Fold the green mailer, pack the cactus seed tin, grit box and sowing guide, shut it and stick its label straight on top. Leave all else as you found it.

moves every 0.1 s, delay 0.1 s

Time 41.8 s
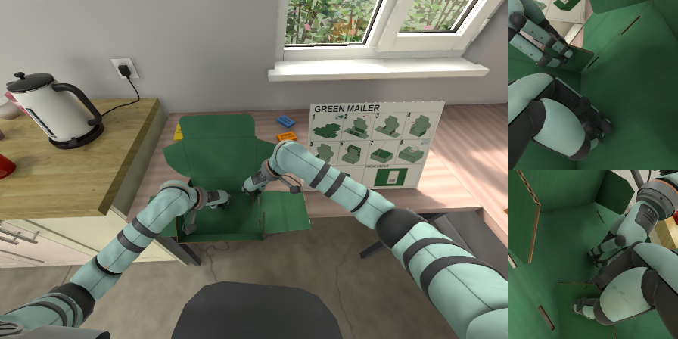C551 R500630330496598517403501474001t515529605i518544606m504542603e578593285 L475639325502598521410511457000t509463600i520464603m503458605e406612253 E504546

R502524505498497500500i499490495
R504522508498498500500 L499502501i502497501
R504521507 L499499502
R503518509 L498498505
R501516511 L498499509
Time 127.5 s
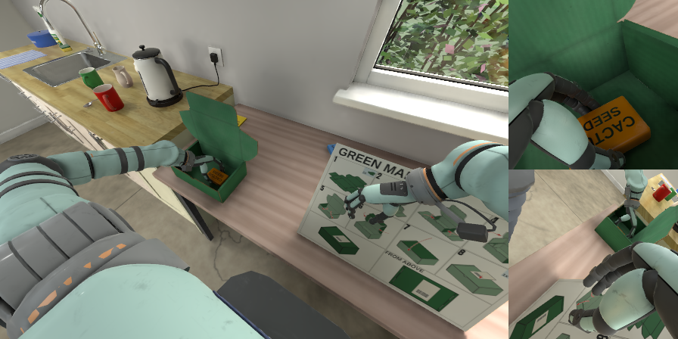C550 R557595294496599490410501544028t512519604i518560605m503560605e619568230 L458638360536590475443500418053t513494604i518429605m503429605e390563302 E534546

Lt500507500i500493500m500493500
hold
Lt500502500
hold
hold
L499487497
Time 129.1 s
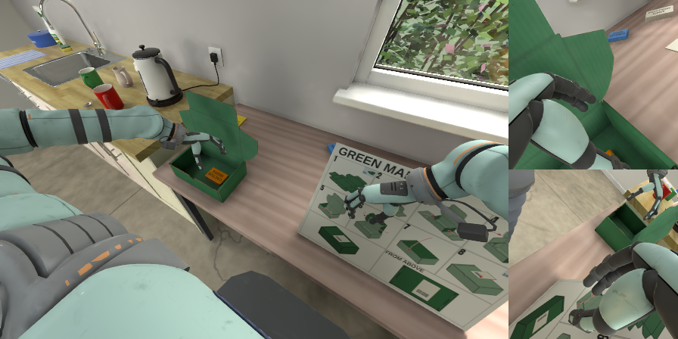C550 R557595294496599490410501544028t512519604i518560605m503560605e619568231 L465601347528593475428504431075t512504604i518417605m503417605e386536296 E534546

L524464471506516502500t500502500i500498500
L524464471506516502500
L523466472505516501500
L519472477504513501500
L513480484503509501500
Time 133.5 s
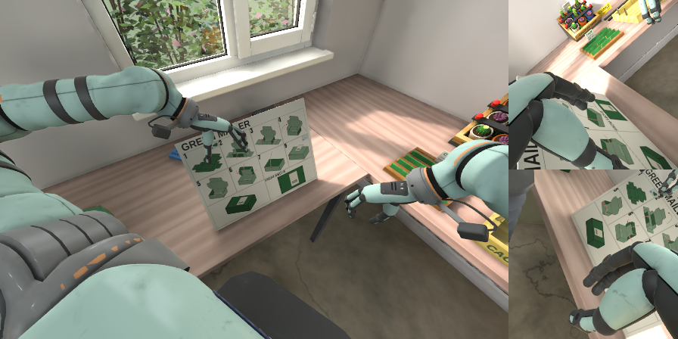C550 R558595294496599490410501544028t512519604i518560605m503560605e619568231 L481577329515597481407507464081t512507604i518414605m503414605e388533298 E534546

B496505471
B497503479
B498502488
hold
hold
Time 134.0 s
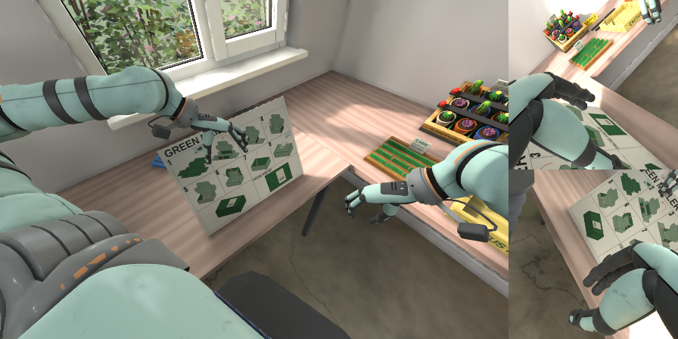C550 R557595294496599490410501544028t512519604i518560605m503560605e619568231 L481577329515597481407507464081t512507604i518414605m503414605e388533298 E534546

L500497500
L497491505501496499500
L494483513502492498500
L489474522502488497500
L485470529503485497500
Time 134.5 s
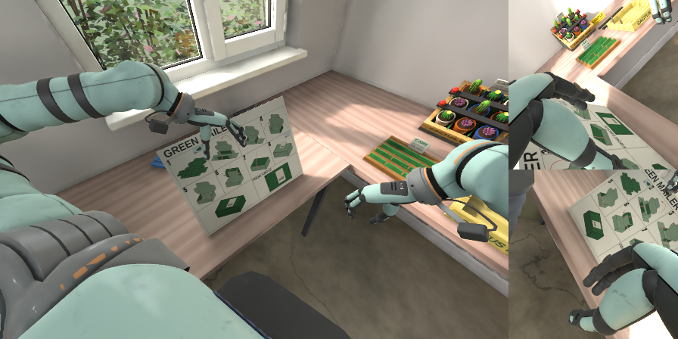C550 R557595294496599490410501544028t512519604i518560605m503560605e619568231 L480574332517597484409509459081t512507604i518414605m503414605e386534296 E534546

L480473534503483497500
L475480536503483497500
L471491536503484497500
L468501535502485498500e496504493
L467511533501487499500e496503493
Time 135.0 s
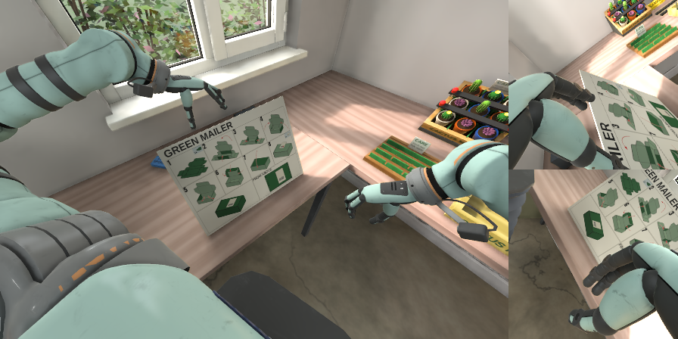C550 R557595294496599490410501544028t512519604i518560605m503560605e619568231 L468563351526596494426516435081t512507604i518414605m503414605e384537293 E534546

L468520530501489501500
L470527528501490502500
L472531526500491502500
L475535524500492503500
L477537523500493504500
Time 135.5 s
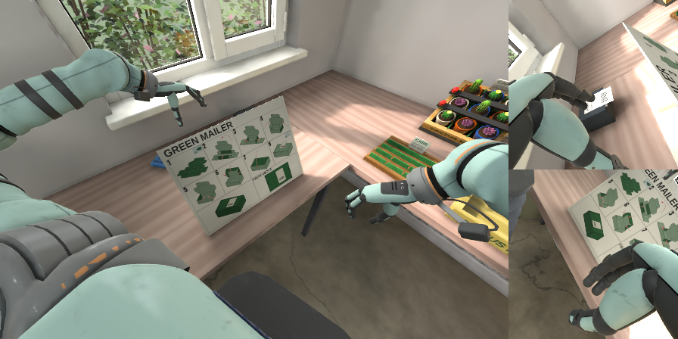C550 R557594294496599490410501544028t512519604i518560605m503560605e619568231 L451575369527596500441516421081t512507604i518414605m503414605e383539291 E534546

L480538522499493505500
L484538521499493505500e511487517
L489532518500494504500
L492523512500495504500
L495511505
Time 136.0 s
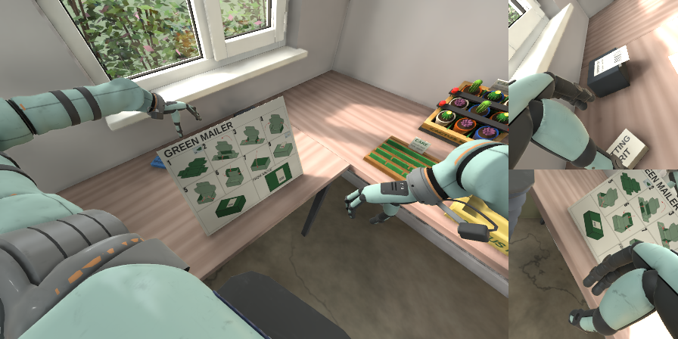C550 R558595294496599490410501544028t512519604i518560605m503560605e619568230 L441595381520598501450511414081t512507604i518414605m503414605e387536298 E534546

hold
hold
L501498498
hold
hold
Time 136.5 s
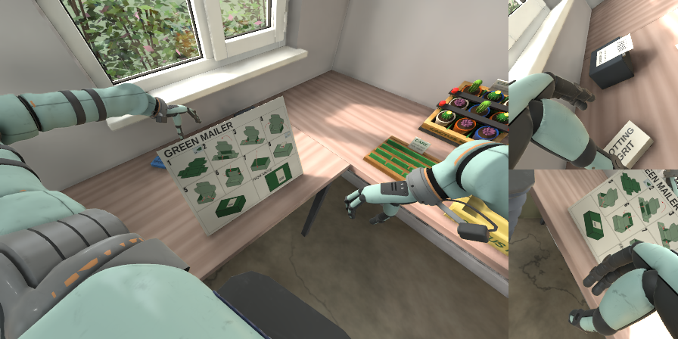C550 R557595294496599490410501544028t512519604i518560605m503560605e619568230 L440599383518598501452510413081t512507604i518414605m503414605e389535300 E534546

hold
L500498498
Le499504500
Le497512499
Le495520497
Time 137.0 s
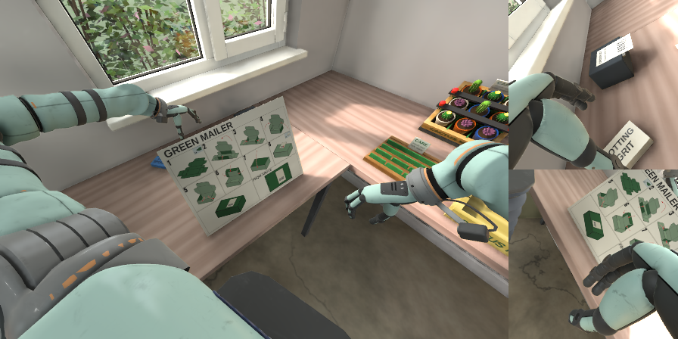C550 R557595294496599490410501544028t512519604i518560605m503560605e619568230 L440599383518598501452510413081t512507604i518414605m503414605e389536300 E534546

Le495522496
L501504503500498502500e500518503
L502513510500495504500e508507514
L502524518499493505500e514502522
Re499502501 L501534523499491507500e517518525
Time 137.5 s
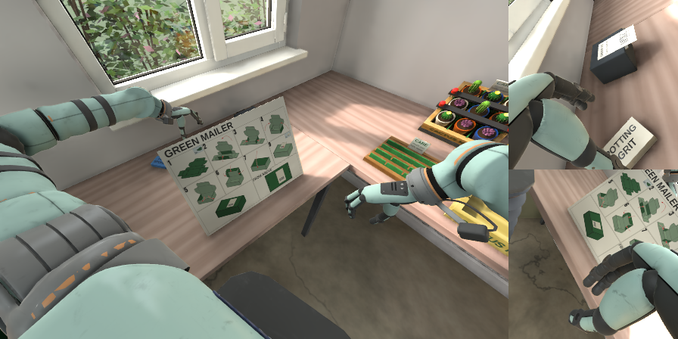C550 R558595294496599490410501544028t512519604i518560605m503560605e619568231 L440604386514599501456507410081t512507604i518414605m503414605e389544302 E534546

L502538524499490508500e518537523
L503542523499490507500e520545520
L503537518500492506500
L502528512500494505500
L501514506
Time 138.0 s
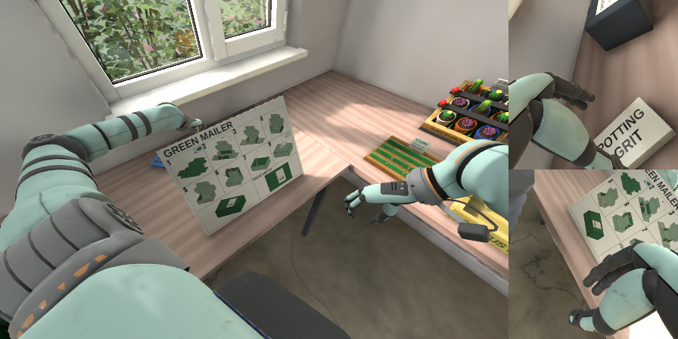C550 R557595294496599490410501544028t512519604i518560605m503560605e619568230 L441625398502600500471500404081t512507604i518414605m503414605e398560312 E534546

L500504501
L500499498501500501500
hold
hold
L500507500
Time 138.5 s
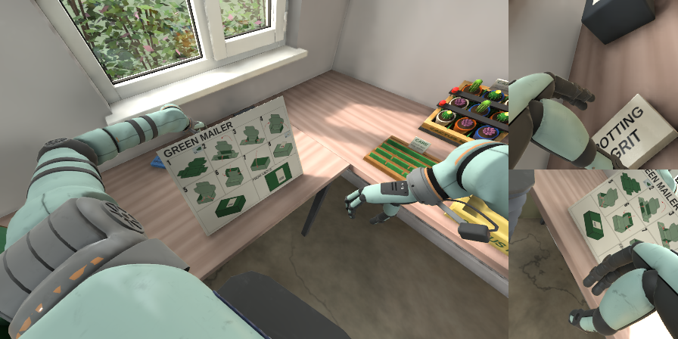C550 R557595294496599490410501544028t512519604i518560605m503560605e619568230 L441627400500600500472500404081t512507604i518414605m503414605e401564314 E534546

L500516502
L501519501
L501517500
L500513499
L500509498
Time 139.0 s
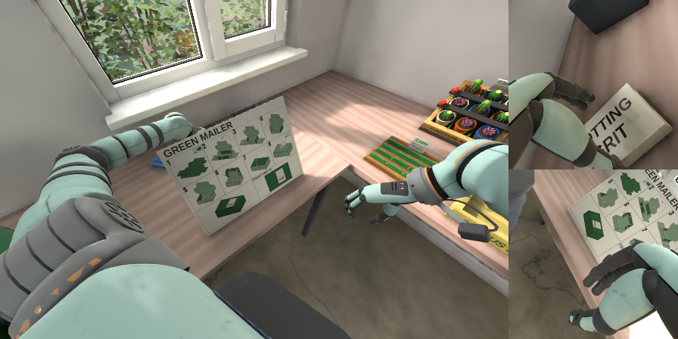C550 R557595294496599490410501544028t512519604i518560605m503560605e619568230 L441637400500600500472500404081t512507604i518414605m503414605e403570315 E534546

L500504498
hold
hold
Lt500496500i500501500m500503500
Lt500494500i500503500m500505500
Li500504500m500505500
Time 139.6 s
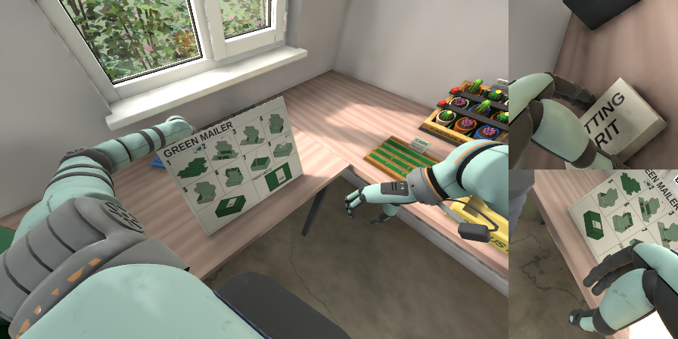C550 R557595294496599490410501544028t512519604i518560605m503560605e619568230 L441639400500600500472500404077t513505604i518415606m503416605e404572315 E534546

Lt500495500i500504500m500505500
Lt500495500i500504500m500505500
Lt500494500i500504500m500505500
Lt500499500i500504500m500505500
Li500504500m500505500
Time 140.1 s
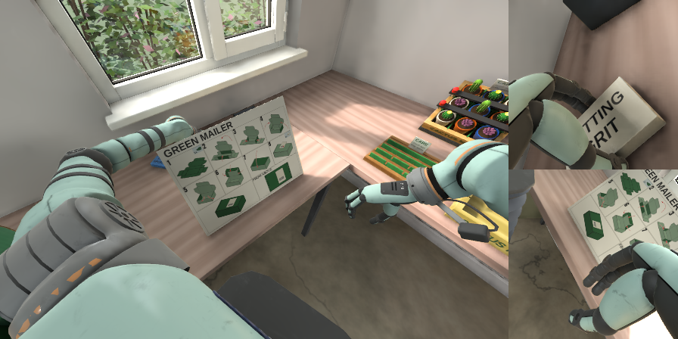C550 R557595294496599490410501544028t512519604i518560605m503560605e619568230 L441639400500600500472500404063t513498604i518422606m503424605e404572315 E534546

Li500504500m500505500
Li500504500m500505500
Li500504500m500505500
Li500504500m500499500
Li500504500m500499500
Li500504500
Lt500497501i500501500m500501500
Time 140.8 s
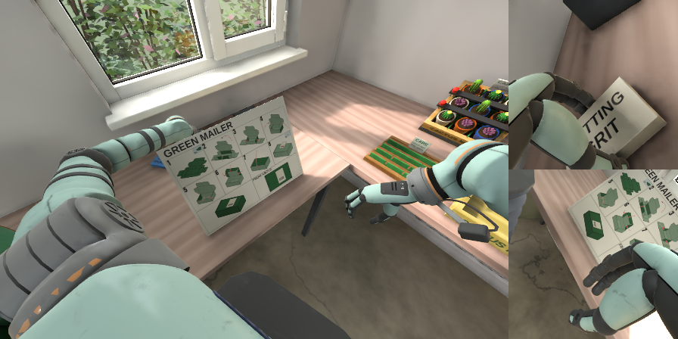C550 R557595294496599490410501544028t512519604i518560605m503560605e619568230 L441639400500600500472500404058t513499604i518429606m503429605e404572314 E534546

Lt500492501i500503500m500503500
Lt500487500i500505499m500504499
Li500507499
hold
Lm500504500
Lt501489500
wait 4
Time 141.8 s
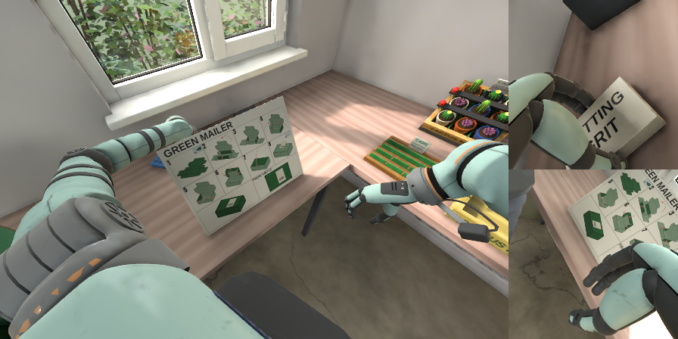C550 R557595294496599490410501544028t512519604i518560605m503560605e619568230 L441639400500600500472500404054t513497604i518430605m503430605e404572314 E534546

R501499498 L501497499
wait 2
R501498498
hold
L500496498
L500490498
L500482499
R500499498 L500473499
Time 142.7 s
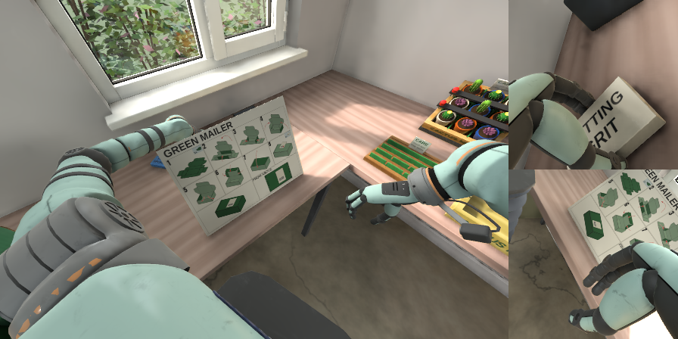C550 R558594293496599490410501544028t512519604i518560605m503560605e619568230 L441638400500600500472500404054t513497604i518430605m503430605e404571314 E534546

L501466499
L501470498
L500478498
L500487499
L500494499
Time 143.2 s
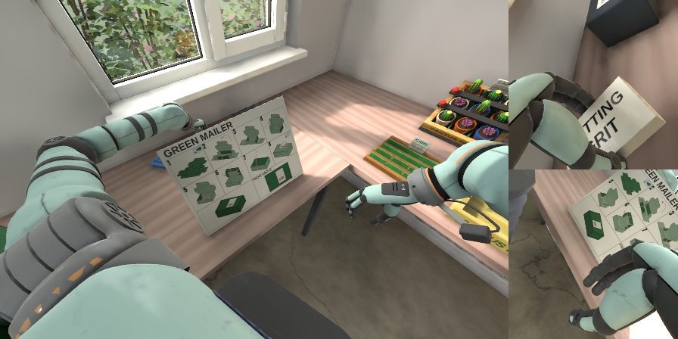C550 R558595293496599490410501544028t512519604i518560605m503560605e619568230 L441624400500600500472500404054t513497605i518430605m503430605e401563315 E534546

hold
hold
L502486496501503501500
L505473494503505503500
L508459491505507504500
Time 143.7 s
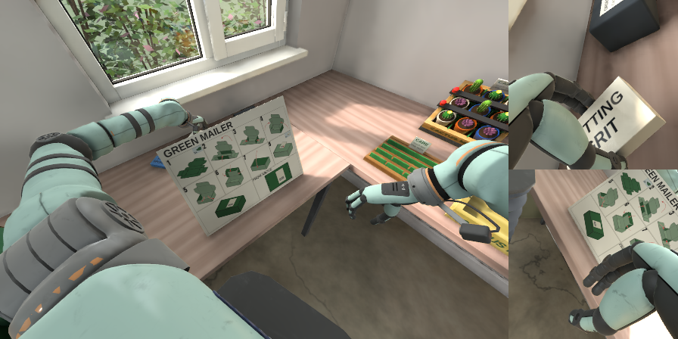C550 R558595293496599490410501544028t512519604i518560605m503560605e619568230 L442620400499600501470501405054t513497604i518430605m503430605e400561314 E534546

L510448489506510504500
L513444488506512505500
L515444487506512505500
L517445485505513504500
L519447484504514504500
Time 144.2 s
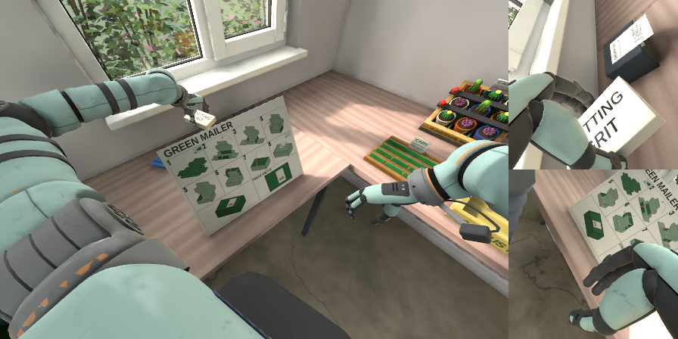C550 R558595293496599490410501544028t512519604i518560605m503560605e619568230 L448593395491599514451508413054t513497605i518430605m503430605e396542311 E534546

L523449482503515504500
L525451480502516503500
L527454477501517503500e507471494
L529458474500517502500e503487497
L530464471499518502500e499503502
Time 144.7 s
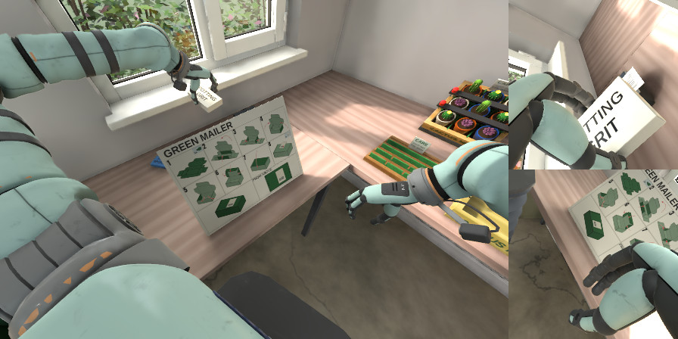C550 R558595293496599490410501544028t512519604i518560605m503560605e619568230 L462568385489597521427507432054t513497605i518430605m503430605e399521307 E534546

L530471469499519501500e498518508
L531478468498519500500
L529484466497518500500
L529490463496519500500
L529496460495519500500
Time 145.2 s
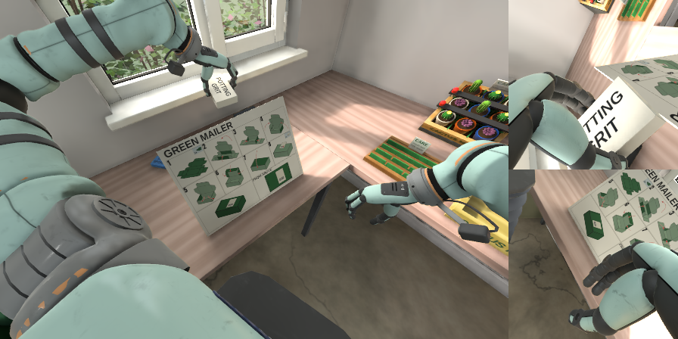C550 R558595293496599490410501544028t512519604i518560605m503560605e619568230 L478557369495598521408504460054t513497605i518430605m503430605e399527311 E534546

L528502457495518500500
L526507455495518500500
L523512453494518500500
L520515452494517500500
L517518452494516500500
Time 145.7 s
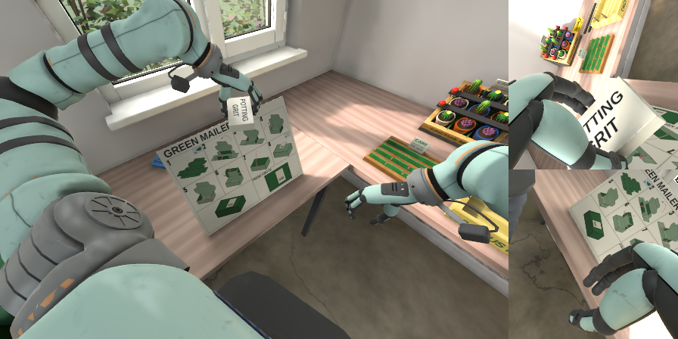C550 R558595293496599490410501544028t512519604i518560605m503560605e619568230 L492562345499599513400500493054t513497605i518430605m503430605e402534317 E534546

L515521452494515500500
L513523452493514500500
L511522453494513501500
L507518462495510501500
L505512472496507500500e508518507
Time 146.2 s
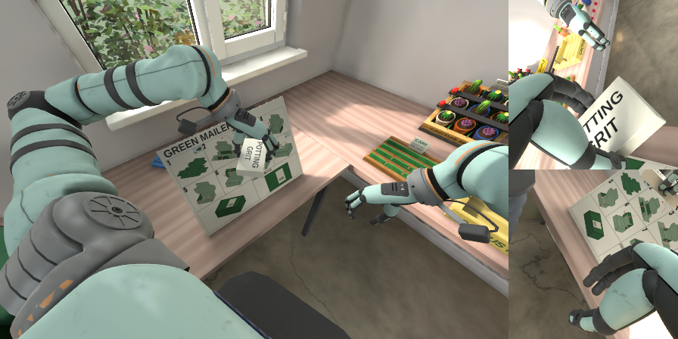C550 R558595293496599490410501544028t512519604i518560605m503560605e619568230 L499574321500600503402499518054t513497605i518430605m503430605e405542321 E534546

L503506484498504500500e505513505
Le502503502
Lt499489500i499507500m501504499
hold
hold
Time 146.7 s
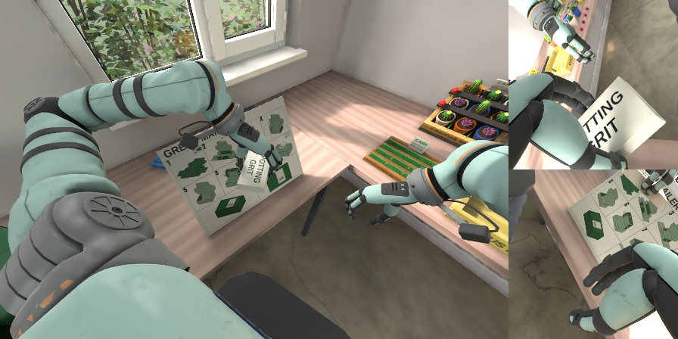C550 R558595293496599490410501544028t512519604i518560605m503560605e619568230 L500577315500600501403500523054t513497604i518430605m504430605e406546322 E534546

hold
hold
L500499499
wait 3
B500500501
Lt501490500 B499500507
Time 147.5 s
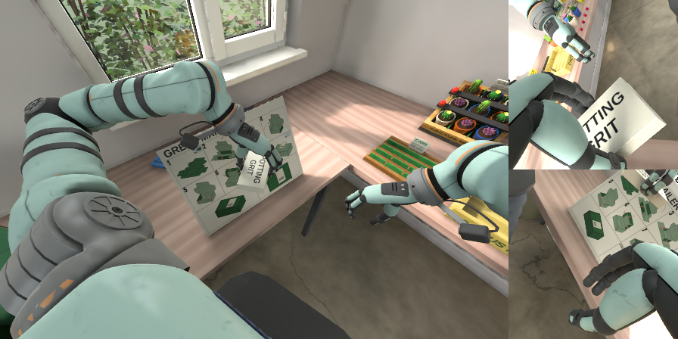C550 R558595293496599490410501544028t512519604i518560605m503560605e619568230 L500577315500600500403500523054t512497604i518430605m504430605e406546322 E534546

B498501516
B497501526
B497501534
B496501542
B495502549
